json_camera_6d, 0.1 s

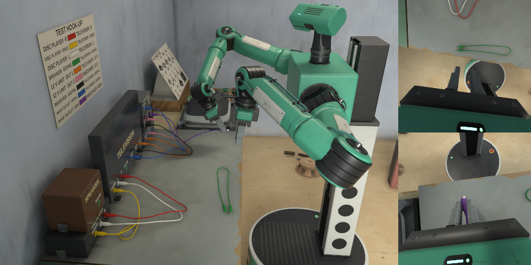R 111 -18 1642, 50 79 35, -7 44 -90, 12. L 128 22 1155, -12 88 45, 11 -44 89, 22. Base. Camera 809, -2 -90 -44
{"right": {"position": [0.111, -0.018, 1.642], "rotation": [0.861, -0.428, -0.274, -0.066, 0.439, -0.896], "gripper": 0.012}, "left": {"position": [0.128, 0.022, 1.155], "rotation": [-0.987, -0.154, 0.046, 0.110, -0.441, 0.891], "gripper": 0.022}, "base": [0.000, 0.000, 0.000]}

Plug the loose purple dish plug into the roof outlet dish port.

{"right": {"position": [0.095, -0.050, 1.633], "rotation": [0.844, -0.532, -0.065, 0.204, 0.429, -0.880], "gripper": 0.000}, "left": {"position": [0.128, 0.022, 1.155], "rotation": [-0.987, -0.153, 0.046, 0.110, -0.440, 0.891], "gripper": 0.022}, "base": [0.000, 0.000, 0.000]}
